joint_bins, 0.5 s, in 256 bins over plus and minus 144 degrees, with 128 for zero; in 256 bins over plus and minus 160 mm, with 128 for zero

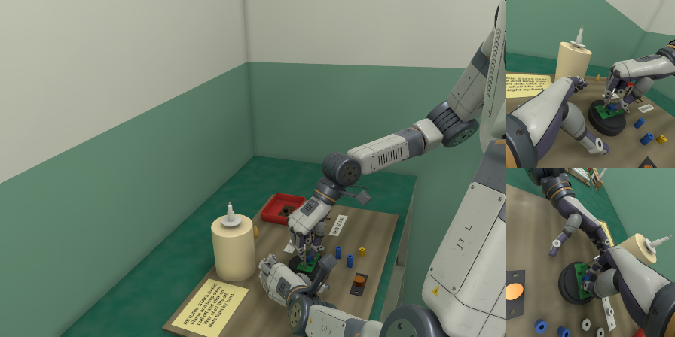R joints 19 30 -53 95 38 -45 -8, 452 -59 59, 1 2 -100, 60 80 3, 2, tips 16 34 124, 16 57 125, 7 45 63, -10 43 56, -22 41 51. L joints 16 27 -62 72 2 17 87, 456 -2 49, -1 -87 -50, -97 13 -20, 96, tips 15 24 116, 21 -118 116, 5 -119 118, -12 -119 114, -28 -115 94. Torso joints 868. Base. Camera 181 748 696, 40 -81 -43, -91 -42 -6

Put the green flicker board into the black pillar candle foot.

128 128 128 128 128 128 128 25 127 114 131 126 141 131 128 128 129 128 127 129 128 128 128 128 128 128 128 128 128 128 255 128 128 128 128 128 128 128 128 128 128 128 128 128 128 128 128 128 128 128
